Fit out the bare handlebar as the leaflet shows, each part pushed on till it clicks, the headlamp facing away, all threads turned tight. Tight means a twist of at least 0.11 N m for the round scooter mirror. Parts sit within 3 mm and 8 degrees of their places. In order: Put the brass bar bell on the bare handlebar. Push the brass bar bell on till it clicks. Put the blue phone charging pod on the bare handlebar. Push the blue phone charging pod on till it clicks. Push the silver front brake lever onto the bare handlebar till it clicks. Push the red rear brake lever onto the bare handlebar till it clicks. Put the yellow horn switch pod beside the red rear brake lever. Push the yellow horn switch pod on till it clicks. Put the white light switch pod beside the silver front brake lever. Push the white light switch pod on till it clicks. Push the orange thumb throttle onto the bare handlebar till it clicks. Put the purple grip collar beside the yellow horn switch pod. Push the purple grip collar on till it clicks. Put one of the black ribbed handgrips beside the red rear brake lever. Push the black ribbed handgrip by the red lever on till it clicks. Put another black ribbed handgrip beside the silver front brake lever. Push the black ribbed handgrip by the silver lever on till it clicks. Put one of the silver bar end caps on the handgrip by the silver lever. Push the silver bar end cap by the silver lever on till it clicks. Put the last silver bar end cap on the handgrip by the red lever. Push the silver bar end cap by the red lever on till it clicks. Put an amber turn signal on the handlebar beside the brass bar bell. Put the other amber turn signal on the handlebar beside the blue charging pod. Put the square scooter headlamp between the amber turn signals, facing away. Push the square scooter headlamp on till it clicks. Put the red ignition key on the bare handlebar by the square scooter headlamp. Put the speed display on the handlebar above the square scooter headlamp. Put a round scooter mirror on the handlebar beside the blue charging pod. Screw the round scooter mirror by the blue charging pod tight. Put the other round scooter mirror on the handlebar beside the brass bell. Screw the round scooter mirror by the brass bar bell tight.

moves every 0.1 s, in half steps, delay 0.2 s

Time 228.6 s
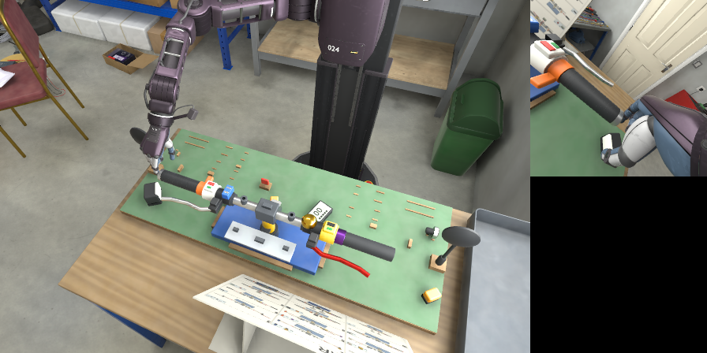C553 R425678395500600499457499410031t512511604i510572605m505537562r491534555l481534549e449620480

Ri505492501
hold
R529500485i505491501
R512500494i506491500e500502500
R505500498i506491500
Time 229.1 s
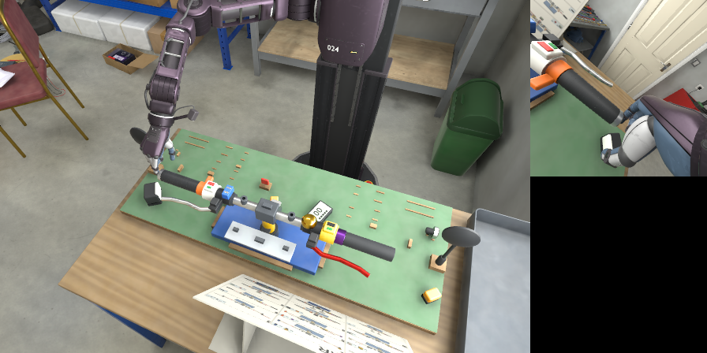C553 R425677395500600499456499410030t513511604i510570605m505537562r491534555l481534549e449620480

R508500497i506491500
hold
hold
Ri505494500
R514500498i505495500
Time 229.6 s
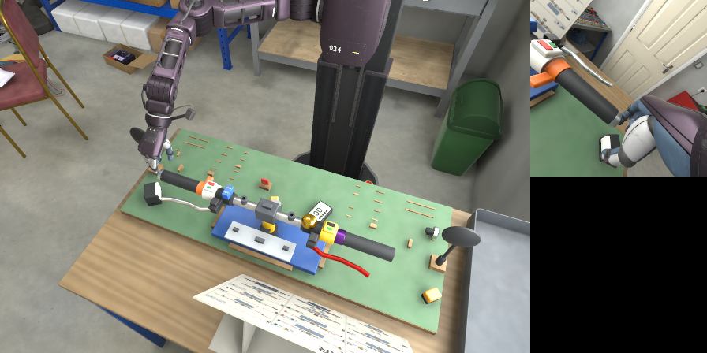C553 R423677394500600499459499409028t512511604i512566605m505537562r491534555l481534549e449620480

R509500500
R503498504
R497478505
R492456507i503496500
R493444506
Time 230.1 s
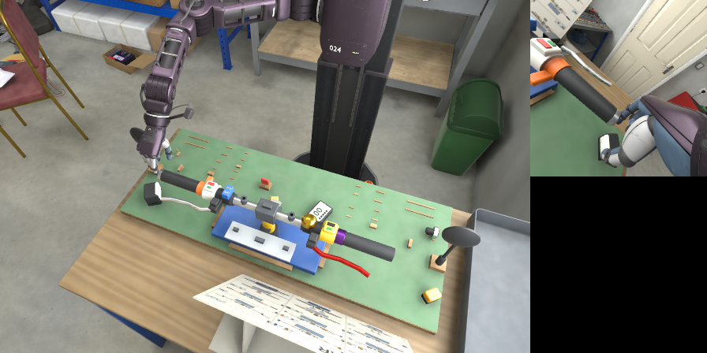C553 R422676395501600499460500408027t513511604i516564605m505537562r491534555l481534549e449620481

R497448505i498503500
R507452499i497505500
R518458495i496505500
R516470494i497503500
hold
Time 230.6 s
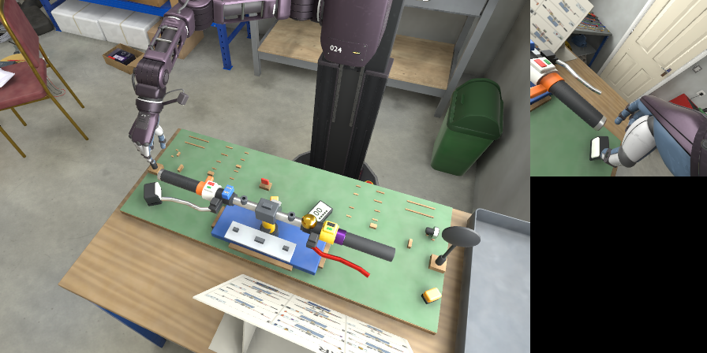C553 R422665396501600499461500408028t513511604i515566605m505537562r491534555l481534549e449617482

hold
hold
hold
B500500503
B502500510
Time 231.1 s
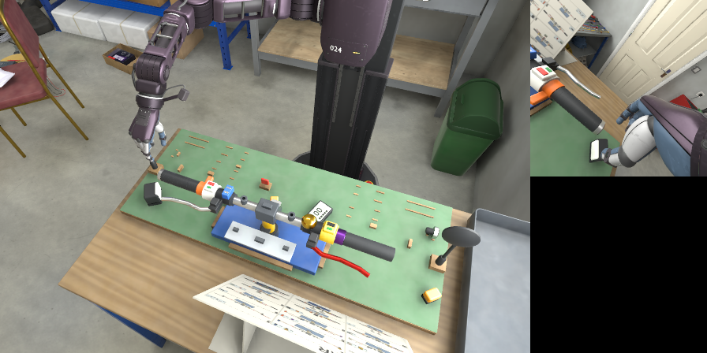C553 R423663395501600499461500408029t513511604i513567605m505537562r491534555l481534549e449615482

B503500520
B505501531
R504500497 B506501542
B508501552
B509501560
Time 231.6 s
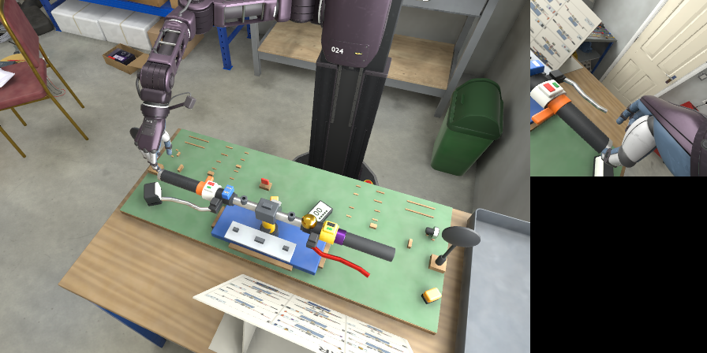C553 R430663384501600499467500405029t513511604i513567605m505537562r491534555l481534549e450615474

B511502567
B511502573
B512502578
B512502581
B513502581
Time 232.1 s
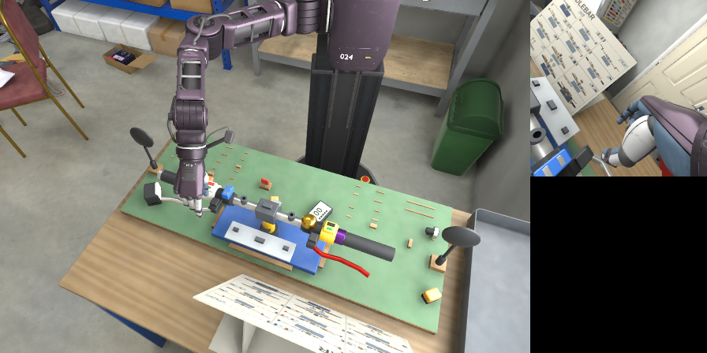C553 R466663346501600500494500400029t513511604i513567605m505537562r491534555l481534549e462615437

B512503582
B512503581
B512502578
B511501571
B510502566
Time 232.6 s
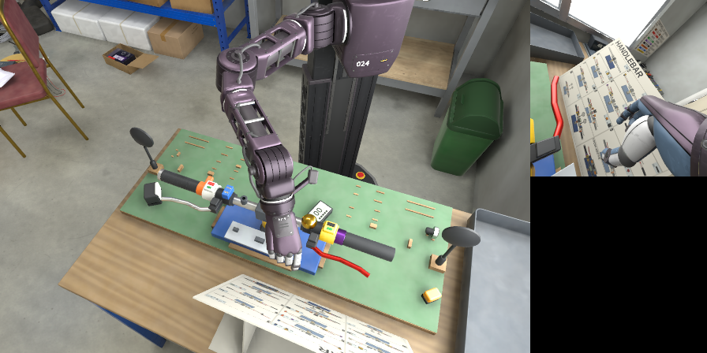C553 R516663318501600500523500403029t513511604i513567605m505537562r491534555l481534549e485615403

B509502559
B508501551
B506501541
B505501531
B503500519
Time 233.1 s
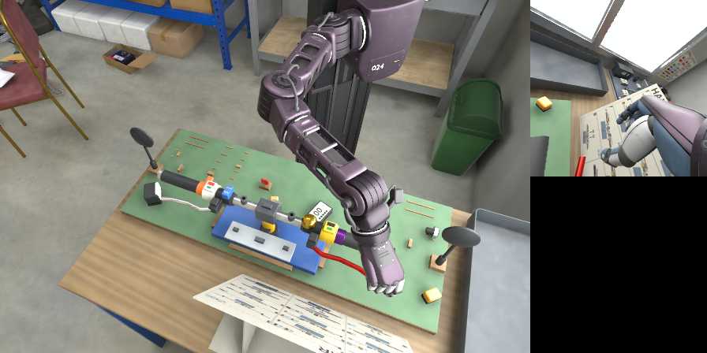C553 R551663307501600500541500409029t513511604i513567605m505537562r491534555l481534549e503615386

B501500509
hold
hold
hold
hold
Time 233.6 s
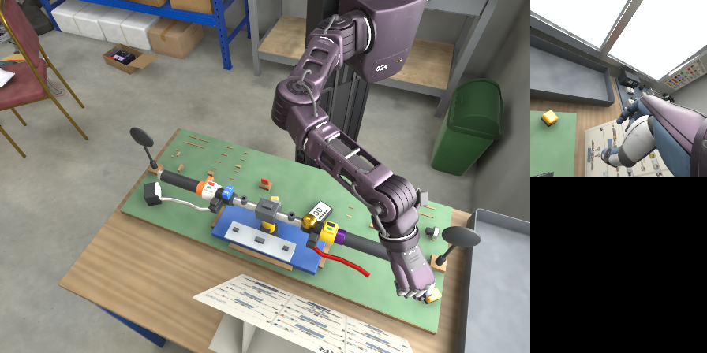C553 R560663306501600500546500411029t513511604i513567605m505537562r491534555l481534549e511615381

R513508519500506500500t500499500i500501500
R526518543502514501500
R542530571504526502500
R552542591507536503500
R557548604510546502500
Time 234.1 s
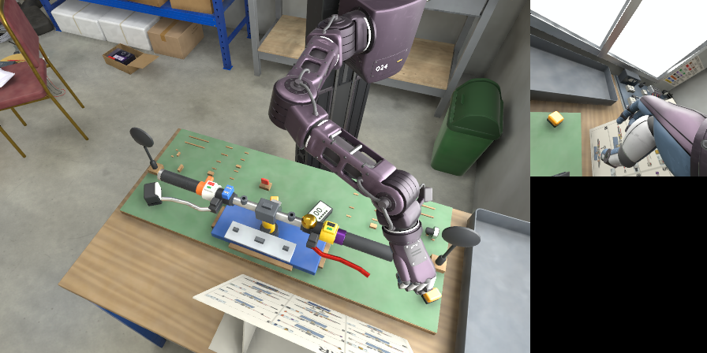C553 R565666313500600501537501407030t512510604i513568605m505537562r491534555l481534549e509614382

R558552611510554502500
R554552614511558501500e541496484
R553552612511558501500e559494479
R555550603512554499500e576480479
R556546588510546498500e593470482
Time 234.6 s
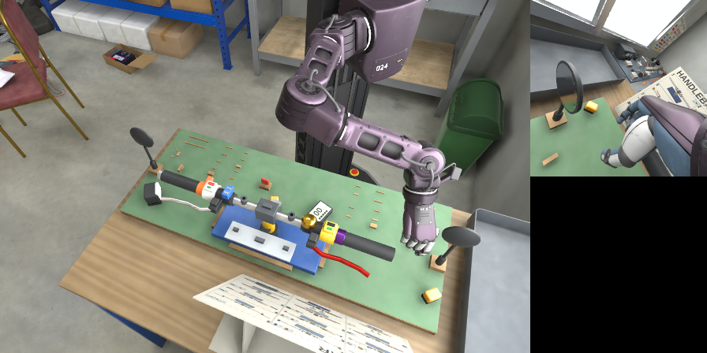C553 R577678337501600508498508400030t512510604i513568605m505537562r491534555l481534549e513614380

R556538564507538499500e593476486
R555534542507530499500e588486491
R561532520505524498500e587496495
R565532504505522498500e586512496
R555532497503516499500
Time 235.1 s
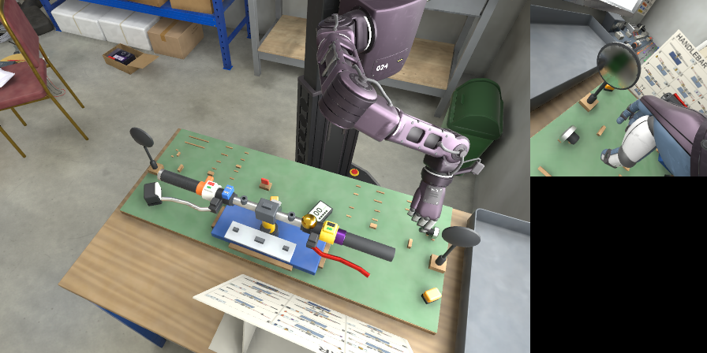C553 R591689354505599514465515408030t512510604i513568605m505537562r491534555l481534549e535609376

R538530494503512499500
R518518495
R507506499
hold
hold
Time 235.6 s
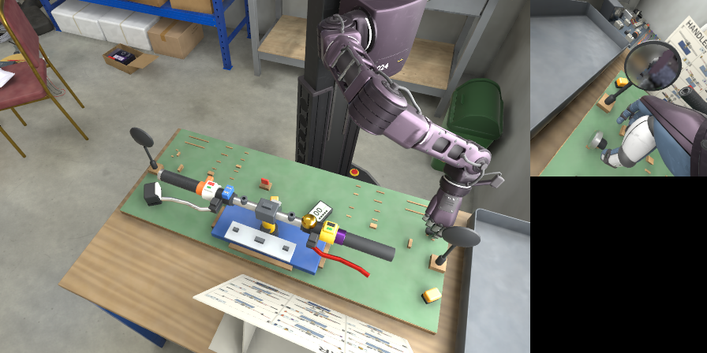C553 R601695353508598516455517412030t512510604i513568605m505537562r491534555l481534549e550614376

hold
R512514503498494499500
R520528505498490499500
R518538504500490500500
R511538505500494500500
R503536504
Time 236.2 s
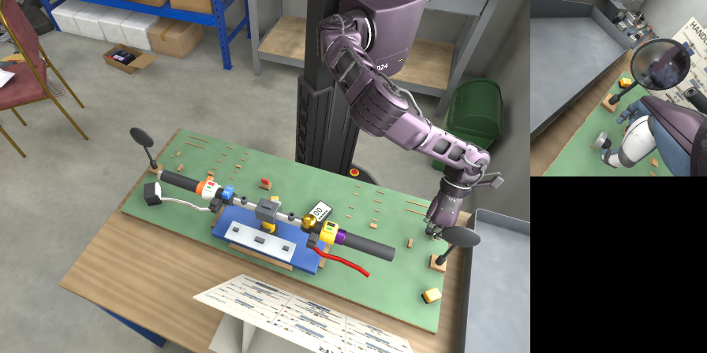C553 R603699354507599515459517410030t512510604i513568605m505537562r491534555l481534549e552617376

R502534505
R500522504
hold
hold
hold
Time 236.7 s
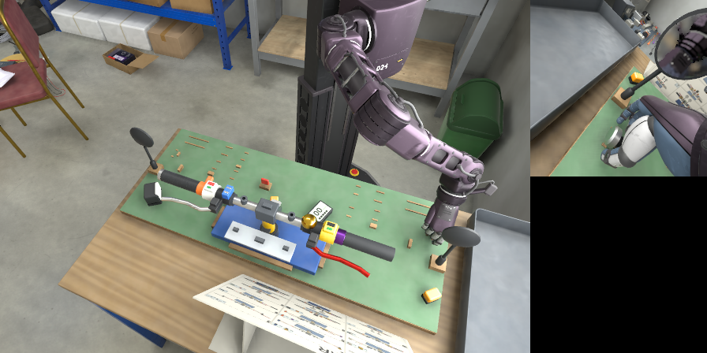C553 R604707354507599516461517410030t512510604i513568605m505537562r491534555l481534549e554622376

R501500503500498500500t500506500i500495500l501499501
R503502504500496500500e502496501
Ri500495500e502496501
Rt500504500i500495500
Rt500504500i500495500
Ri500495500
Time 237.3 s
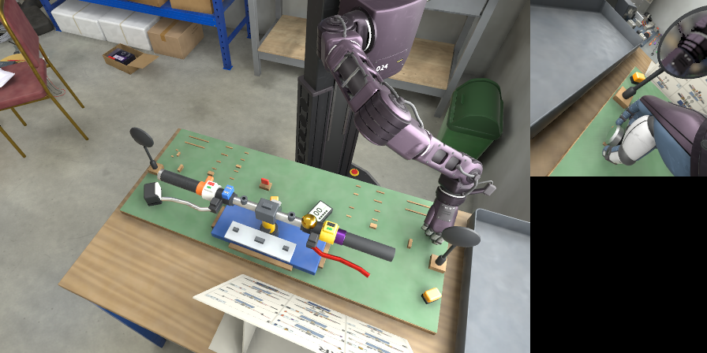C553 R604707354507598516462517409022t513515604i513564605m505537562r491534555l482533550e554622376

Rt500504500i500495500
Rt501506499i501493499
Rt501514497i502486496m500500497r500500498l500500498
R500498504t502521494i503480493l501500498
R498484504r500500497
R492468503t502522494i502480494m500500497l501500498
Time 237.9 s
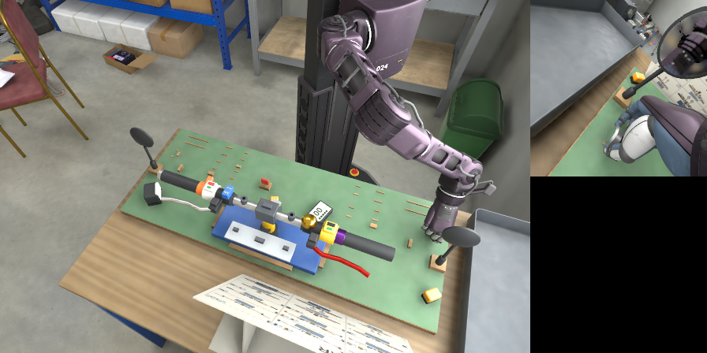C553 R604707354507598516462517409016t513519604i513558605m505537560r492534554l482533548e554622376

R476460504r500500498
R456462504m500500497r500500498l500500498
R440464496e443466499
R433464486i504479493m500500498r500500498l500500498
R441458474
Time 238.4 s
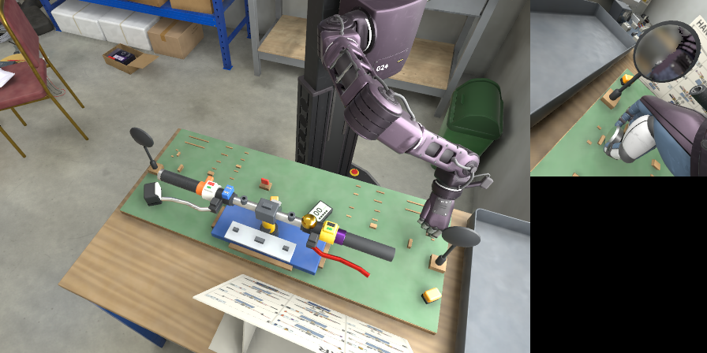C553 R596699354507599516462517409016t513519604i512558605m505537556r492534551l482533546e545615375

R454454461i503479493m500500498r500500498l500501498
R466444442
R470436424499502502500
R466438418m500501498r500501499l500501499
R462448418e484486506
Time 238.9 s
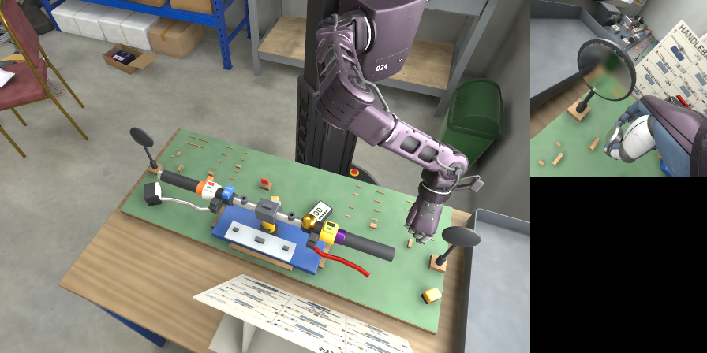C553 R584687342507598516462517409016t513519604i512558605m505537554r492534549l482534544e532609377

R455462428e482492505
R451472439e479500503
R453484464r500501499e474502503
R461492484
R478496499
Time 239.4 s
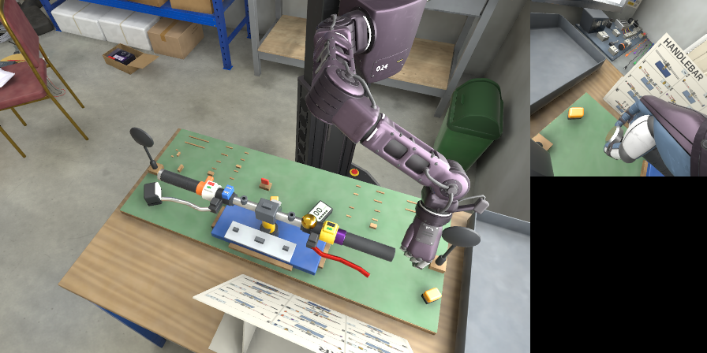C553 R573678324507598516461517409016t513519604i512558605m505538552r492535548l482535543e527607378

hold
hold
hold
R501500503
hold
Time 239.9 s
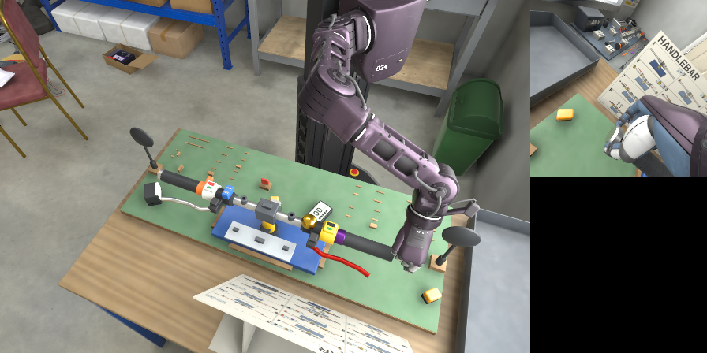C553 R570677324507599516461517409016t513519604i512558605m505538552r492535547l482535543e525607378

hold
hold
R497498501502500505500
R493496501505498509500
R493496501
R494498504
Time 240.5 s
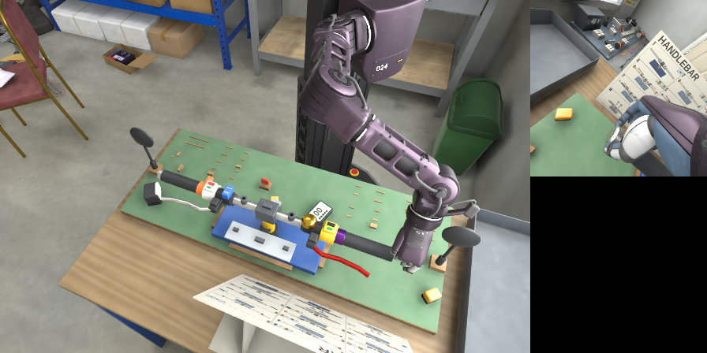C553 R569677324504598517461517409016t513519604i512558605m505538552r492535547l482535543e526607378

R493498506
R492498507
R490498506
R489498508
R487498509
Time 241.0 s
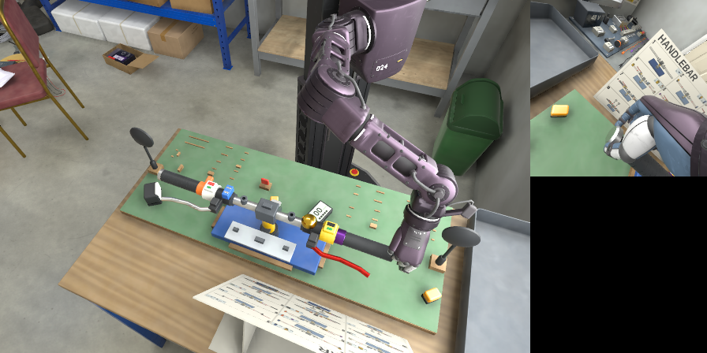C553 R567677324503598518462517409016t513519604i512558605m505538552r492535547l482535543e525607378

R484498510
R489498508
hold
Rt500521493r499501500
hold
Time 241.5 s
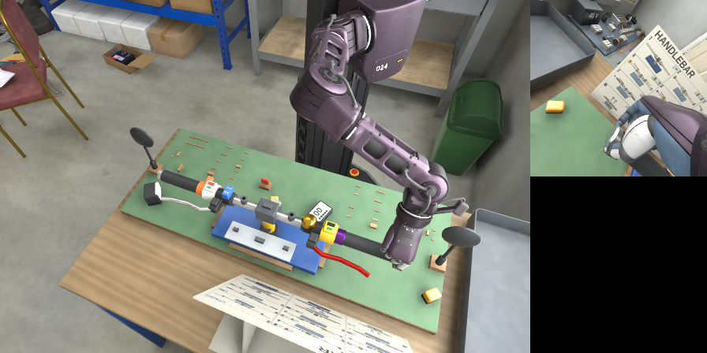C553 R565677325503598518462517409016t513519605i512558605m505538552r492535547l482535543e521607379

R498498504
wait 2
Rt500516496i502484495
Rt500505499i501494499
Rt500499500i500501500
Rt500497500i500503500
Rt500496500i500505500
Rt499492500i500509500m500499504r500498502l500500502
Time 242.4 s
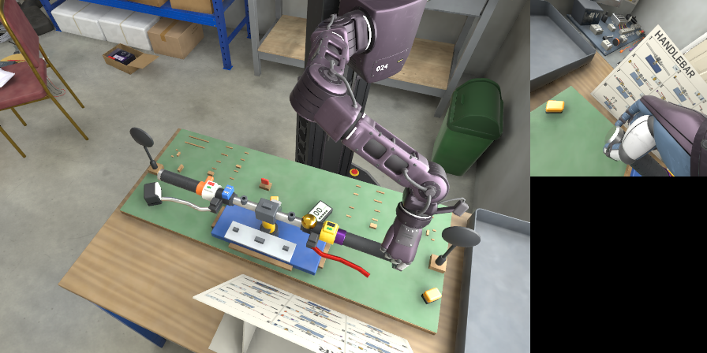C553 R564677326503598518461517409019t513517604i512560605m505538552r491536547l482535543e521607379

Rt500494500i500507500m500498506r501498503l500499503
Ri500504500m500499507r500499505l501498505
Rt500499500m500500505r500500504l500499503
Ri500499500m500500504r500500502l500500503
R504500502m500500503r500500502l500500501
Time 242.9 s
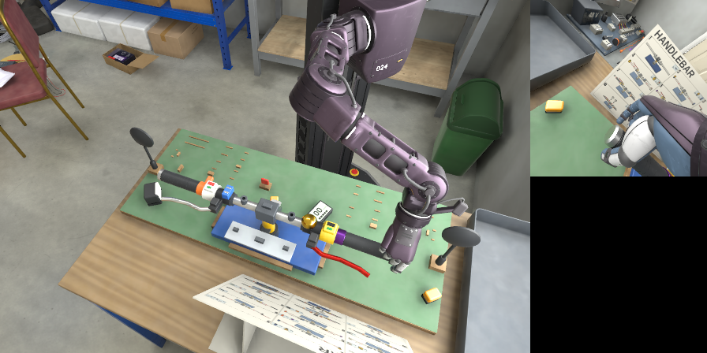C553 R564677326503598518461517409029t513511604i512568605m505536559r491534552l482533547e521607379

R510500498t500501500l500500501
R517498497r500500502l501500501
R523498498
R526498501
R522494515497502496500r500500501l500500501
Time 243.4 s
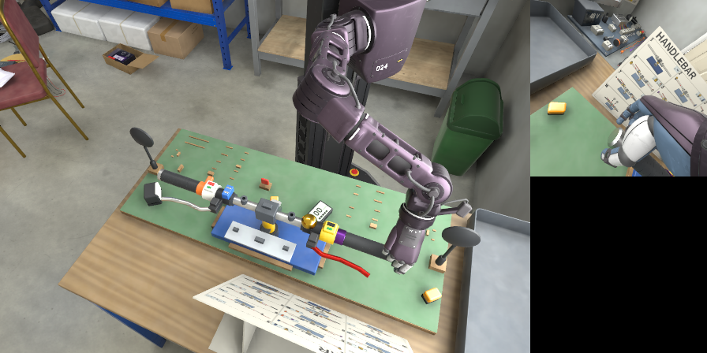C553 R566677325503598518462517409028t513511604i512567605m505536562r492534554l482533549e523607379

R516490527495502491500
R506490534
R501494531
R497498521e491490505
R492498512
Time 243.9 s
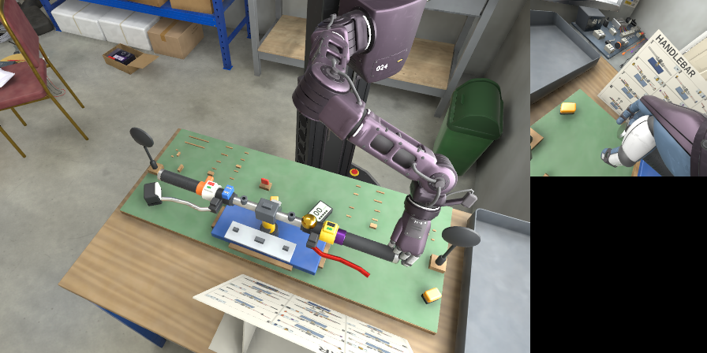C553 R570676329507599516461517409028t513511604i512567605m505536562r492534555l482533550e522606379

R483498512
R475500515
R468500516
R465500517i498500499
R468502516i496499499
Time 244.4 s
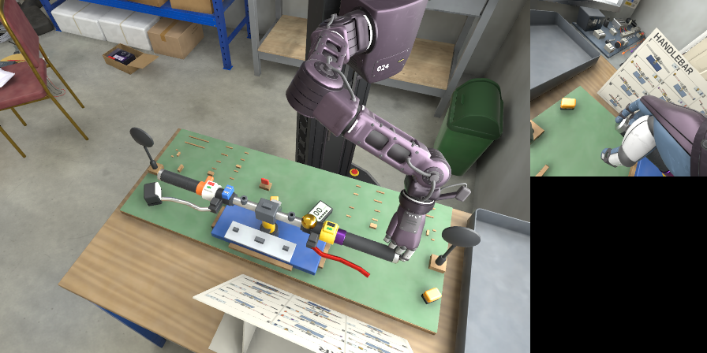C553 R568676332507599515463517409029t513511604i516568606m505536562r492534555l482533550e519605380

R470502512i493498499
Ri491497499
Ri489496499
Ri488495499
R477502507i487494499
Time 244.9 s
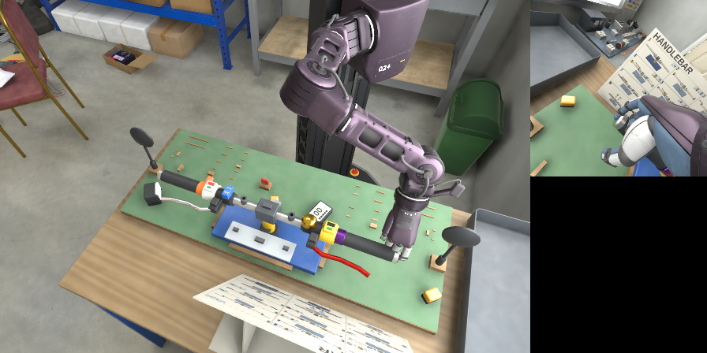C553 R567676333508599515465517408030t513511604i521571605m505536562r492534555l482533550e514605382

R492502498i486493499
R508502493i486492499
R507502494i487492498
Ri490493498
Ri492494498
hold
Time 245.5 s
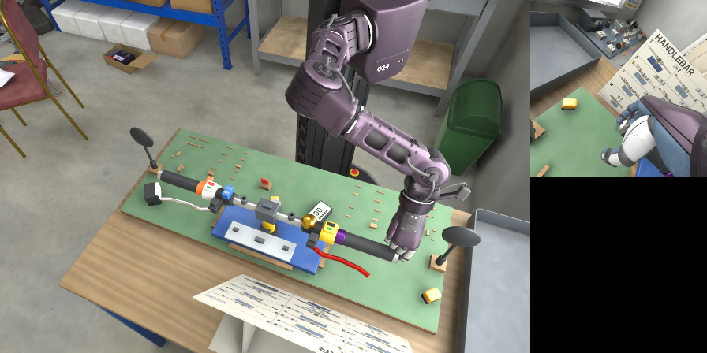C553 R569676331507598516464517408028t513511604i512567605m505536562r492534555l482533550e518605380

Ri494495499
R492500507
R500500504
R506490501i495495499
R512476497500500500500i495496499
R519468493501494498500
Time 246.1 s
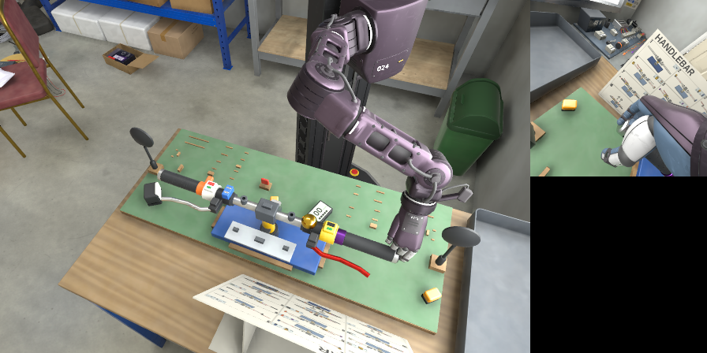C553 R569676331507599515463517409028t513511604i511567605m505536562r492534555l482533550e520605380

R523476489499490497500i498501499
R524496482500486496500i501503500
R524518478501480494500
R527538471501470489500
R530552465502460486500i501501500
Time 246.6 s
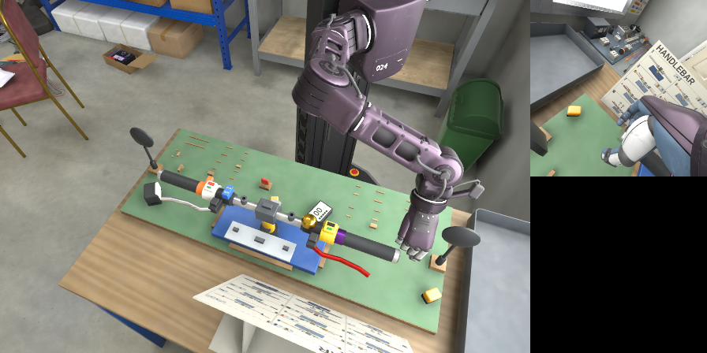C553 R573672328508598516468518407027t513511604i511565605m505536562r492534555l482533550e522605379

R531558462503454484500
R536552457503452484500
R539544454505456485500
R543540452506460487500
R537540460505466489500
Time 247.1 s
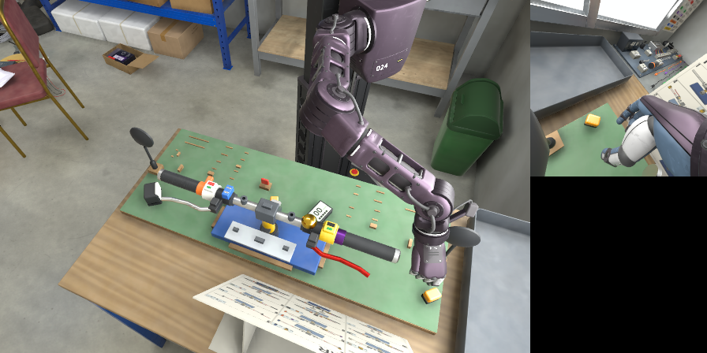C553 R582685318512596524507523403028t513511604i513568605m505536562r492534555l482533550e529619375

R527542475502476490500
R514534489501486494500
hold
R501502503500498500500
hold
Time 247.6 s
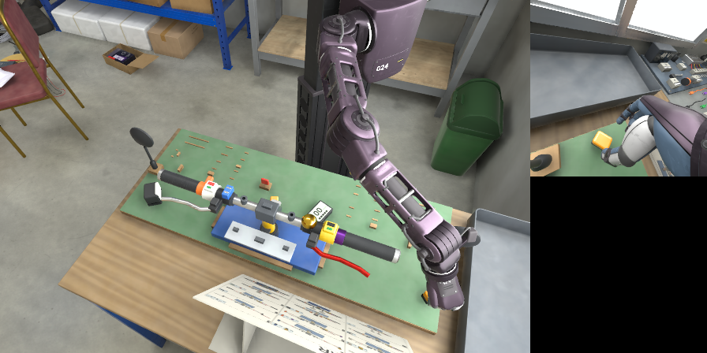C553 R589694311513594531530526408028t513511604i513568605m505536562r492534555l482533550e541632375

hold
hold
Rt500497501i501503501m500500504
Rt500491501i503510501m499504519
Rt500484500i504516500m498523536
Rt500482498i505515499m499544537
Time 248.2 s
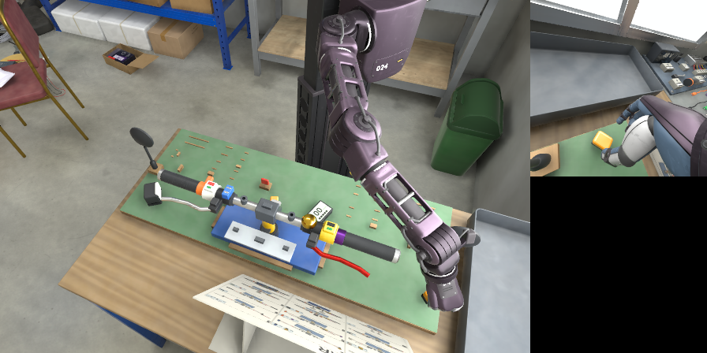C553 R589694311513594531531526408031t513510605i513570606m505536565r492534555l482533550e542632375

Ri505512498m500547523
Rm502533506
Rt500497499m502516500
hold
Rm500502500
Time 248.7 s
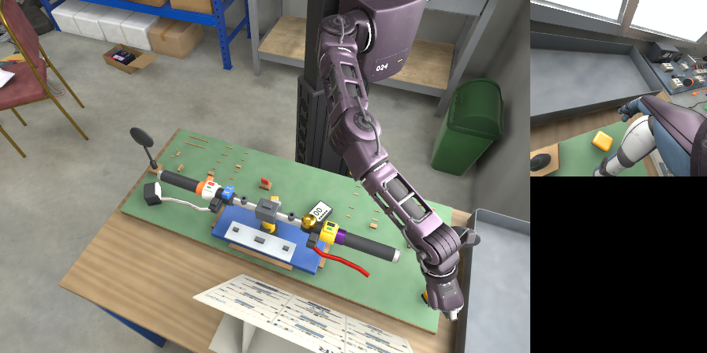C553 R589694311513594531530526408081t512491603i520589604m505586605r492534555l482533550e542632375

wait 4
R501502503t500507502i500496501m500495500
R502508505t500517502i500488501m500488500
R502510505i500487501m500488500
R502510505t500512500i500489500m500488500
R502510505497498501500t500509499i500490499m500488500
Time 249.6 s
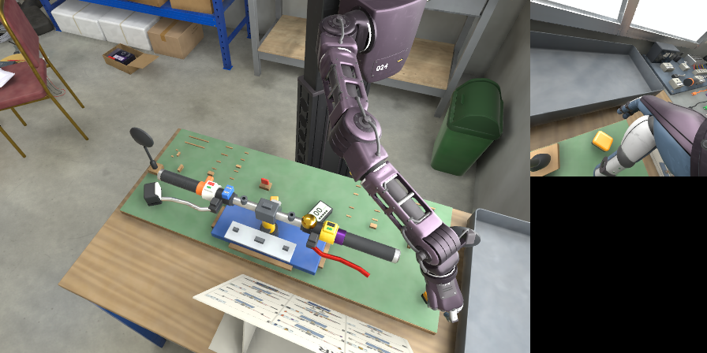C553 R589695311513594531530526408069t512500605i520580606m505582605r492534555l482533550e542633375

R502510505t500505500i500489500m500488500
R502508505t500506500i500495500m500495500
R502508505t501500500
R502508505t501512498i499495499m500495499r500500499l500500499
R502510505t500502500i500498500m500497500r500499500l500499500
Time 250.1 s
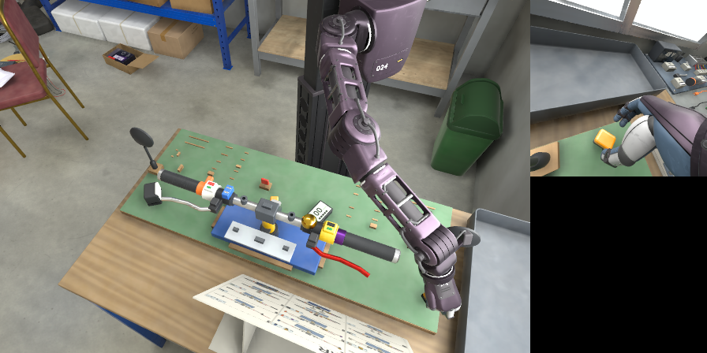C553 R589698311513594530531525408042t513512605i520567605m505567605r492534555l482533550e542634375

R503508504t501517497i499490499m500491498r500500499l500500499
R503508504t499496501i500501501m500501501r500500501l501500501
R502508505i500502500
R500510504m500504501
R500510504
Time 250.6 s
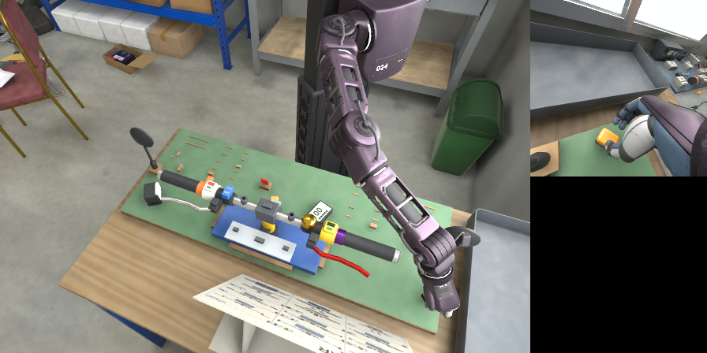C553 R590701312513594530531525408029t513520604i519562605m505562605r492534555l482533550e542635375

R502508505
R502508505
R500508504
R501508503
R501508503
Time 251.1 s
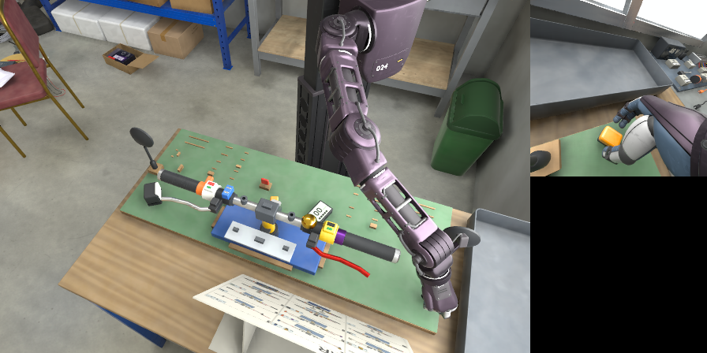C553 R590704313513594530531525408038t512514605i520565605m505565605r492534556l482533550e543637375

R502510505
R502510505
R502506505
hold
hold
